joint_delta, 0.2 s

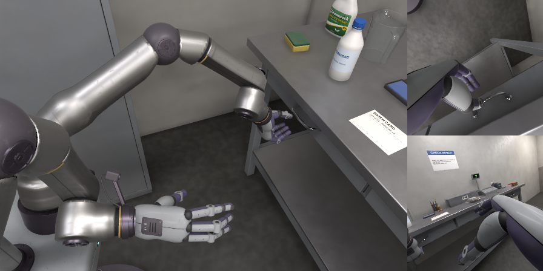R joints -62 49 138 58 -81 40, 403 70 215, 66 57 -49, 75 -57 34, 106, tips 16 -12 136, 28 115 137, 6 116 138, -18 116 134. L joints 19 51 72 117 -21 52, 691 457 64, 88 41 -26, 25 9 96, 28, tips 16 -29 137, 24 -74 138, 6 -73 138, -14 -74 134. Camera 394 -264 802, 2 67 -74, 100 -3 0

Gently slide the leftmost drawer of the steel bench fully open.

L507519462546496445501t500500500i500500500m500500500r500500500
